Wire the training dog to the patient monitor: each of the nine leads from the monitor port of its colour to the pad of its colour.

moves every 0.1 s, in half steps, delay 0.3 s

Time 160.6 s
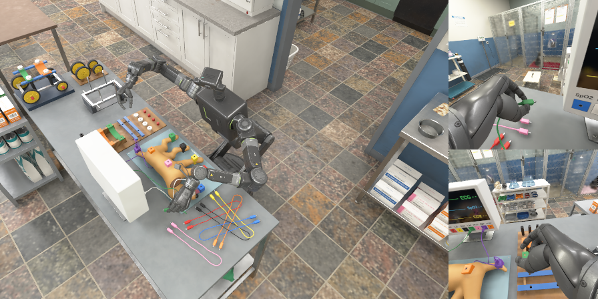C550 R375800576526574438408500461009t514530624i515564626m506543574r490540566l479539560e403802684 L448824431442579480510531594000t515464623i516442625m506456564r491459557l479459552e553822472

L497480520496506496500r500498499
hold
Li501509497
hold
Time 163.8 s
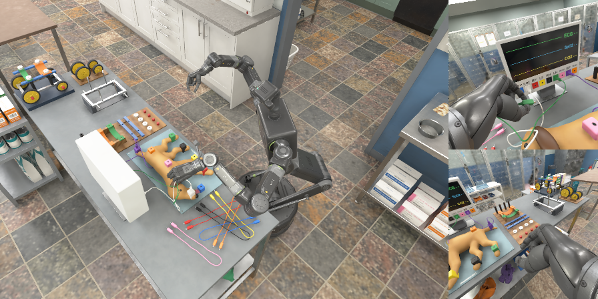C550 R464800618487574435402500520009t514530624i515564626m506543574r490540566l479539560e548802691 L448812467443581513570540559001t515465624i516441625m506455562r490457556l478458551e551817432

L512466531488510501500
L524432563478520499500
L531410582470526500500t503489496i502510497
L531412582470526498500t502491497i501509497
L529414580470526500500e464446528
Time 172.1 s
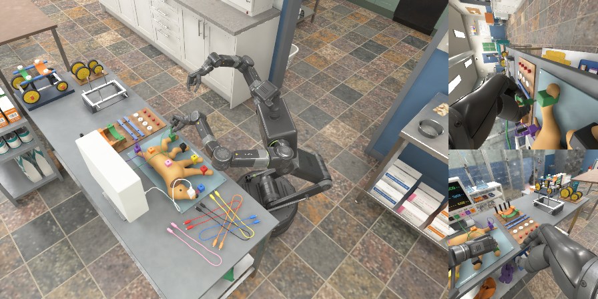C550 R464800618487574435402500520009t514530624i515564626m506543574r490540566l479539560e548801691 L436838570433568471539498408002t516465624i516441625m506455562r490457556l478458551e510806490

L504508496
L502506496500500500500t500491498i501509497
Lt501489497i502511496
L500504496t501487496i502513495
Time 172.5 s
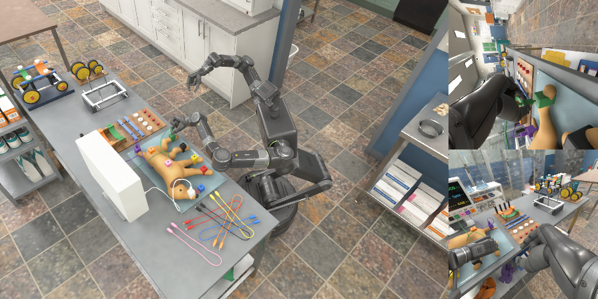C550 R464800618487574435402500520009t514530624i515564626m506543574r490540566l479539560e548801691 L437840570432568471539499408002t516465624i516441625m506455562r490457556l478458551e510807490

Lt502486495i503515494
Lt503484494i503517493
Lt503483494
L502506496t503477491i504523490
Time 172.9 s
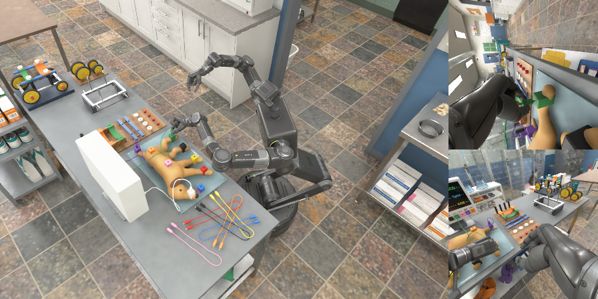C550 R464800618487574435402500520009t514530624i515564626m506543574r490540566l479539560e548801691 L437841570432567471538499408001t515464624i516442625m506455562r490457556l478458551e510807489

L502508496t504476490i505524489
L500512496
L500514494i505525489
L499516492
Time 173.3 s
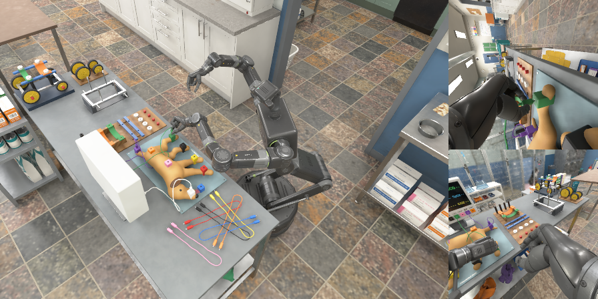C550 R464800618487574435402500520009t514530624i515564626m506543574r490540566l479539560e548801691 L437841570432567471538499408000t515464624i516442625m506455562r490457556l478458551e510808489

L499518490
L499518490
L501520490
L499516490
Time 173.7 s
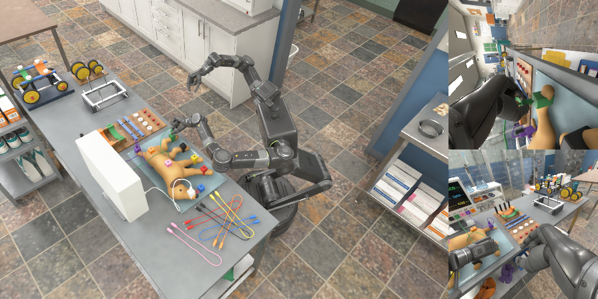C550 R465800618486574435402500520009t514530624i515564626m506543574r490540566l479539560e548801691 L437841570432567471538499408000t514463623i516441625m506455562r490457556l478458551e510808489

L499514492
hold
L500514496
L502514496
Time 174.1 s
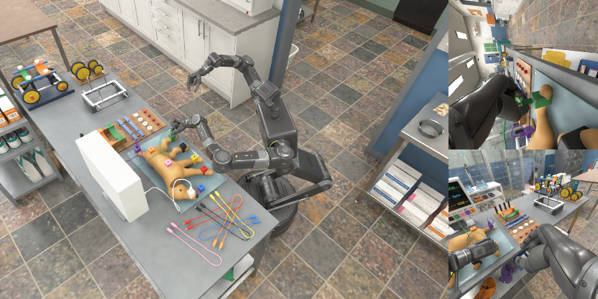C550 R464800618487574435402500520009t514530624i515564626m506543574r490540566l479539560e548801691 L437842569431567472538500407000t514463623i516441625m506455562r490457556l478458551e510809489

L504514494
hold
L501512492
hold
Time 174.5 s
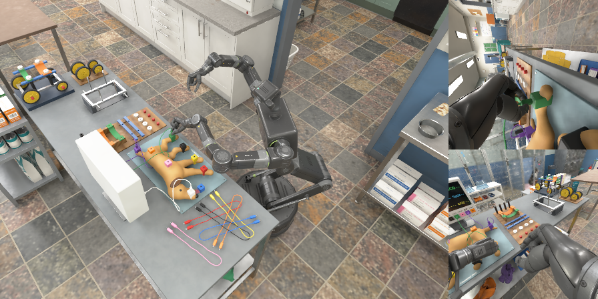C550 R464800618487574435402500520009t514530624i515564626m506543574r490540566l479539560e548801691 L437843570431567471538500408000t513463623i516441625m506455562r490457556l478458551e510809489

hold
L502506496t507478491i505526488
L502500498
L502496498
L502496498
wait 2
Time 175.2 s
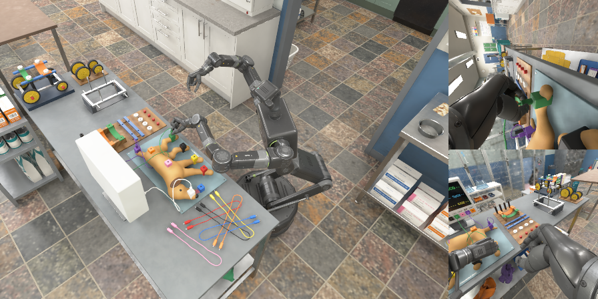C550 R464800618487574435402500520009t514530624i515564626m506543574r490540566l479539560e548801691 L436842570432567471538499408000t514463623i516441625m506455562r490457556l478458551e510809489

Lt503488496i502514495
L506492500t499500500i500501500
L522460507504496500500t500501500i500499500
L537422514510492501500t500501500i500499500e504458504
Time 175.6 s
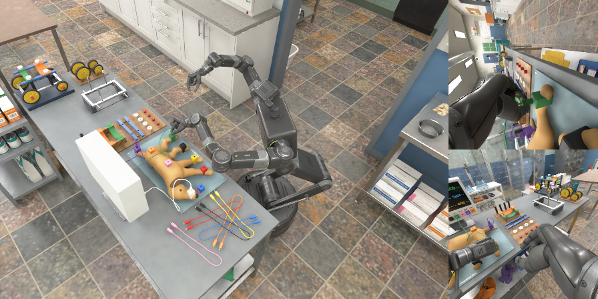C550 R464800618487574435402500520009t514530624i515564626m506543574r490540566l479539560e548801691 L436842570432568471538499408000t515463623i516441625m506455562r490457556l478458551e510809489

L537390512520484501500t500502499i500499499e505448508
L522384503528478498500t500505500i499497500m500500502r500501502l500501501e506450506
L509390481530474496500t500505501m500501507r500502506l501503503
L505396458532474496500i499498500m500501505r500501504l501502506
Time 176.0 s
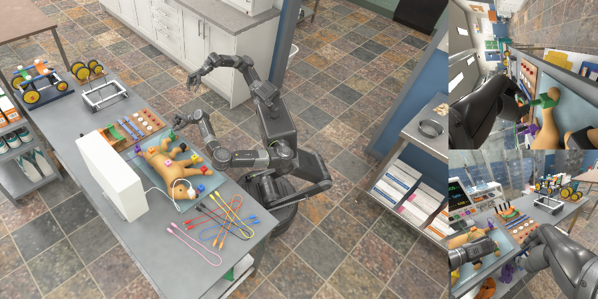C550 R464800618487574435402500520009t514530624i515564626m506543574r490540566l479539560e548801691 L441833571433569471542503409002t515465623i516440625m506455562r490457556l478458551e510805489

L509418425532474496500i500499500m500501507r500503504l500501504
L514444405532474496500m500500505r500502504l500500502
L515468387532474496500t501501500m500500505l500500502e525508414
L517484385530474496500e532516408
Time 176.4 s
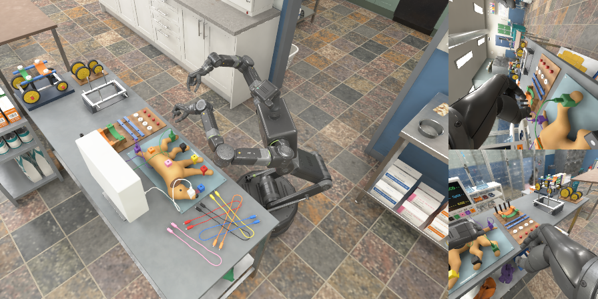C550 R464800618487574434402500520009t514530624i515564626m506543574r490540566l479539560e548801691 L443811567439576476557520420009t514470624i515436625m507456568r490458560l478460555e512796488

L516496383530474496500r500500502e538526405
L517498385530474498500l501500502e540530413
L516502381530474496500r500499502e545534417
L516502383530474496500e551532421
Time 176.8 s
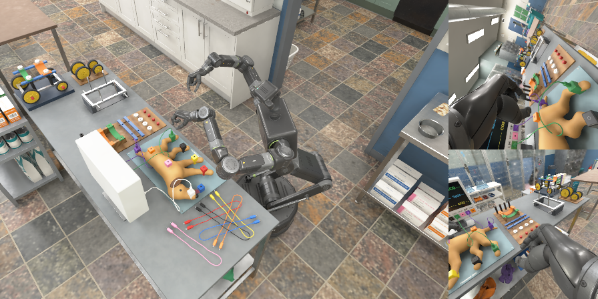C550 R464800618487574435402500520009t514530624i515564626m506543574r490540566l479539560e548801691 L446806545445582482571534438009t515471624i515436625m507457573r490460564l478460557e517797471

L516502383532474496500l500501501e555528426
L516502383532474496500
L516502381530474496500
L516502381530474496500
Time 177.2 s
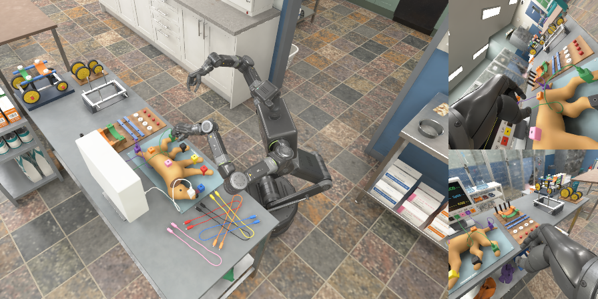C550 R464800618487574434402500520009t514530624i515564626m506543574r490540566l479539560e548801691 L449807522449586491581543460010t515471624i515436625m507457574r490460566l479460559e526804453

L516502383530474496500
L519502385530474496500e571516449
L518502383530474496500e573512453
L518502381532474498500e574512459
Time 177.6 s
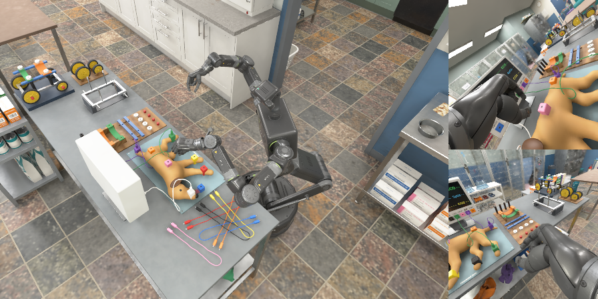C550 R464800618487574434402500520009t514530624i515564626m506543574r490540566l479539560e548801691 L452807499452588501587547485010t515471624i515436625m507457574r490460566l478461560e539810439

L516504381532474496500e570514465
L516502381532474496500e566510472
L516504383530474496500e563506476
L518504383530472498500
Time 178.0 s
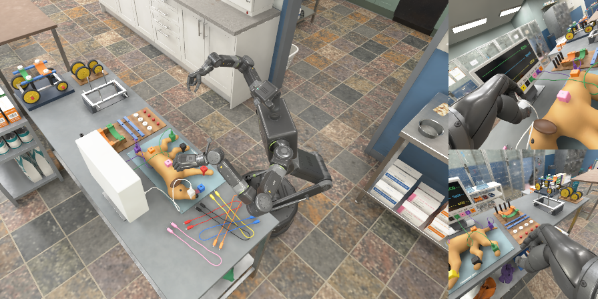C550 R464800618487574435402500520009t514530624i515564626m506543574r490540566l479539560e548802691 L456808476453588512588546511010t515471624i515436625m507457574r490460566l478461560e554813430

L518506383530472496500
L518506383532474496500
L517518387530474496500
L517530393530474498500
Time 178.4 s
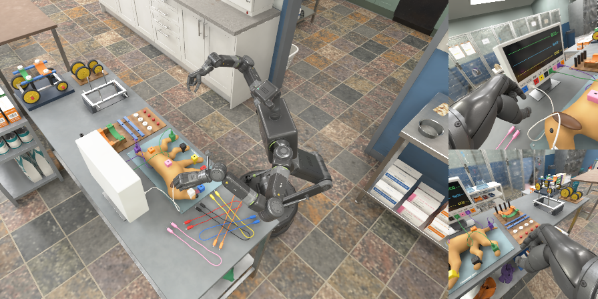C550 R464800618487574435402500520009t514530624i515564626m506543574r490540566l479539560e548802691 L459809453452585522585538536010t515471624i515436625m507457574r490460566l478461560e567814425

L516554405530474498500
L513574421530474496500
L509594449530474496500
L504606476530474496500
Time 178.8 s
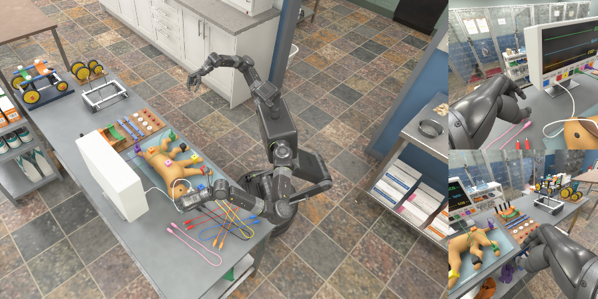C550 R464800618487574435402500520009t514530624i515564626m506543574r490540566l479539560e548801691 L462814431449580531577526558010t515471624i515436625m507457574r490460566l478461560e576816423

L500614494532474496500
L498608502530476498500
L495590508520484499500e498508500
L493564510508492499500
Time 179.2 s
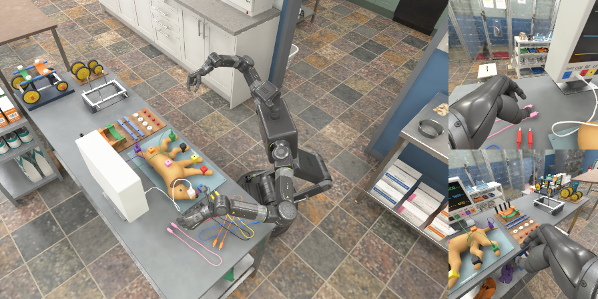C550 R464800618487574435402500520009t514530624i515564626m506543574r490540566l479539560e548801691 L463833422445574538566510575010t515471624i515436625m507457574r490460566l478461560e582818422

L493534508
L496518506
L498506502
hold
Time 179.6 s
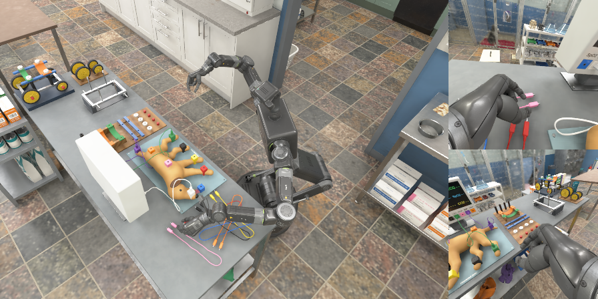C550 R464800618487574435402500520009t514530624i515564626m506543574r490540566l479539560e548802691 L461850423442570541558500582010t515471624i515436625m507457574r490460566l478461560e583820422

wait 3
L502496502
hold
L502496502
L502496502
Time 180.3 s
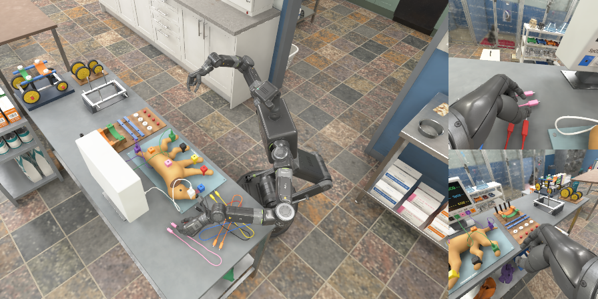C550 R464800618487574435402500520009t514530624i515564626m506543574r490540566l479539560e548802691 L461852424442570541558500582010t515471624i515436625m507457574r490460566l478461560e582821422

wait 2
L476510506500502500500
L455524511500504500500
L459532513
L480530507
L498520502500500500500
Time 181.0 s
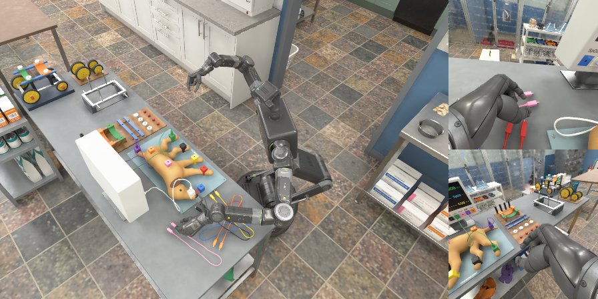C550 R465800618486574435402500520009t514530624i515564626m506543574r490540566l479539560e548802691 L458853424442570542559500581010t515471624i515436625m507457574r490460566l478461560e581822422

L504512500
hold
hold
hold
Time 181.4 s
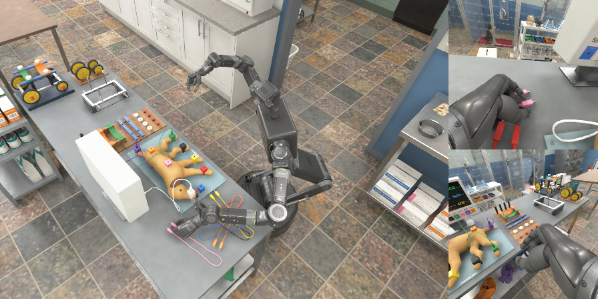C550 R464800618487574435402500520009t514530624i515564626m506543574r490540566l479539560e548802691 L454859425443571542559500580010t515471624i515436625m507457574r490460566l478461560e575825424

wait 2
Lt500495500i500504500
hold
Li501504500
Lt500496500i501504500
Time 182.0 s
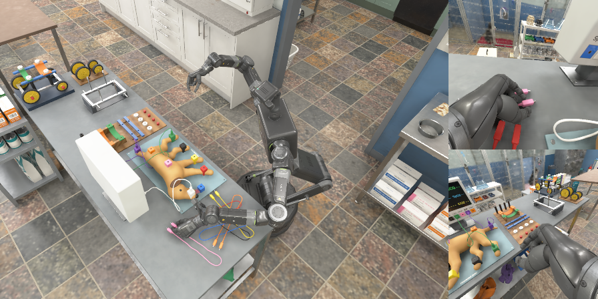C550 R464800618487574435402500520009t514530624i515564626m506543574r490540566l479539560e548802691 L454859425443571542559500580009t515471624i515436625m507457574r490460566l478461560e575825424

Lt500496500i501504500
L502494500t500497499i500504499
L502480500t501487495i502513495m500500498r500500497l501499498
L502460500t502478491i503521490m500500497
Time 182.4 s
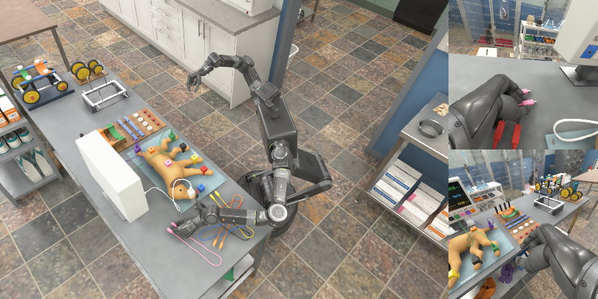C550 R464800618487574435402500520009t514530624i515564626m506543574r490540566l479539560e548802691 L454859425443571542559500580002t515466625i516440626m507457574r490460566l478461560e575825424

L500436502492504499500t503476490i504523490m500500497r500500497l501500497
L500422502484510495500t503476490m500500497r500500497l500500497
L500412502476516494500m500500497r500500497
L500410502470520494500i505523489m500500497r500500497l500500498
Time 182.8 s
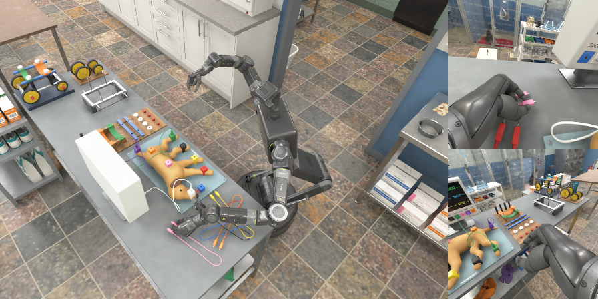C550 R464800618487574435402500520009t514530624i515564626m506543574r490540566l479539560e548802691 L454854425443571542560500580000t515464624i516442625m507456571r490460564l479460558e575824423

L498412504467520492500m500500497r500500497l501499498
L498410504467520492500
L500408504467522492500m500500497r500499497l500499498
L500410506467522492500e470466508
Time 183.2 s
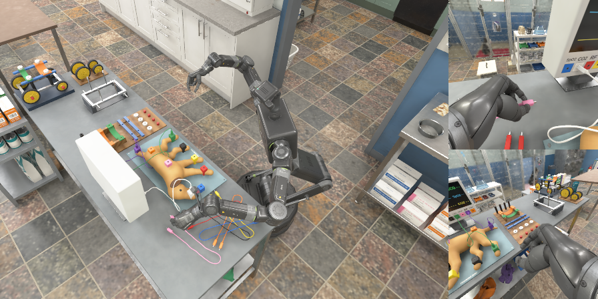C550 R464800618487574435402500520009t514530624i515564626m506543574r490540566l479539560e548802691 L454838425451580535568511572000t515464624i516442625m507456568r490460560l479460555e573821424

L499410508468520494500e467462510
L499414514468520494500m500499498r500499499l500499498e459468515
L496416526465522492500e459466517
L494422538465520492500e457462519
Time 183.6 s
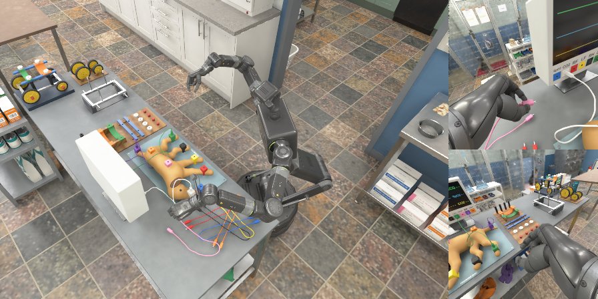C550 R464800618487574435402500520009t514530624i515564626m506543574r490540566l479539560e548802691 L454821426460589522579521557000t515464624i516442625m507456565r490459557l479459552e566816425

L491432553467520492500r499499499e453468523
L488442567468520494500e454470525
L489462577467522492500e458474525
L487478583467522492500e460476525
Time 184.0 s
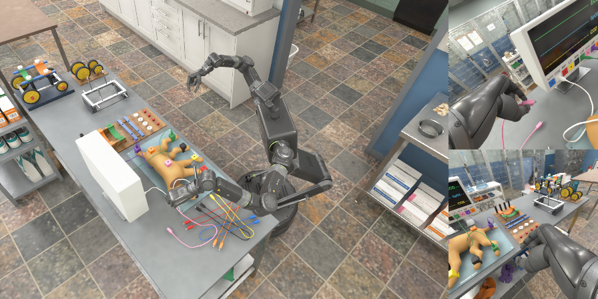C550 R464800618487575435402500520009t514530624i515564626m506543574r490540566l479539560e548802691 L453807429466594508587528542000t515464624i516442625m507455563r490458557l478458551e558809428

L486492587467522492500e463482524
L486500587468520494500
L488508587468520494500
L488512587467520492500
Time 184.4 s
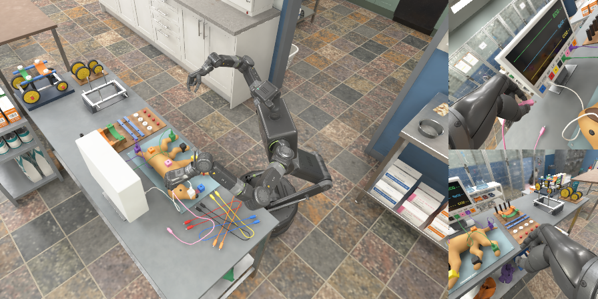C550 R464800618487574435402500520009t514530624i515564626m506543574r490540566l479539560e548802691 L450799446472595489593530519000t515464624i516442625m507455563r490458556l478458551e550803433

L488512587467522492500
L487510585469522492500
L488512587467522492500e460480539
L487512585467520492500
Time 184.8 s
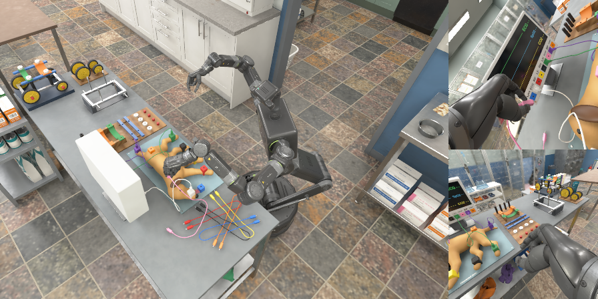C550 R464800618487574435402500520009t514530624i515564626m506543574r490540566l479539560e548801691 L447800462474592471596527499000t515464624i516442625m507455563r490458556l478458551e542801438

L488514587468522494500
L489514585470522494500
L489520583469520492500
L489524583467520492500
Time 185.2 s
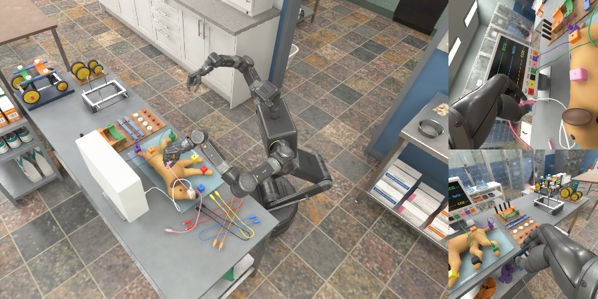C550 R464800618487574435402500520009t514530624i515564626m506543574r490540566l479539560e548802691 L444803477474586457596520481000t515464624i516442625m507455563r490458556l478458551e534798446

L489530579468520494500
L491538573470520494500e469494548
L495542548480514495500
L498540526
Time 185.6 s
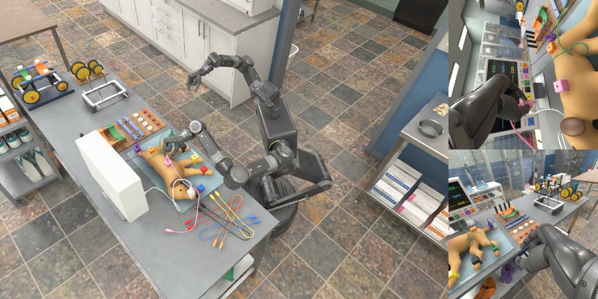C550 R464800618487574435402500520009t514530624i515564626m506543574r490540566l479539560e548802691 L441807496470575441592508462000t515464624i516442625m507455563r490458556l478458551e526796456

L501532508
L502520502
L502506498
hold
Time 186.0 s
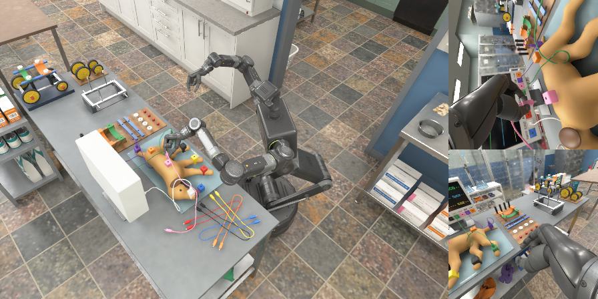C550 R464800618487574435402500520009t514530624i515564626m506543574r490540566l479539560e548802691 L439815505467568435589500455000t515464624i516442625m507455563r490458556l478458551e522796462

hold
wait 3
L504500498
L504500496
hold
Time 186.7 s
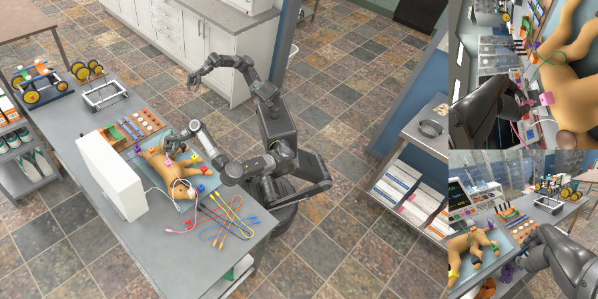C550 R464800618487574435402500520009t514530624i515564626m506543574r490540566l479539560e548802691 L439817505467568435589500455000t515464624i516442625m507455563r490458556l478458551e521798462

hold
hold
L504508498500500506500
L506516500501500512500
L506518498501500512500
